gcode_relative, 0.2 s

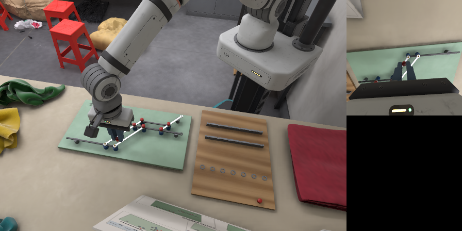R 743 15 78, 0 0 -100, 63 -78 0, 11. Base. Camera 869 408 650, -42 -47 -77, -76 65 2

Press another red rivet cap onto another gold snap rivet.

G91 G1 X9.7 Y-6.7 Z-4.9 A0.0 B0.0 C0.0 S0.0
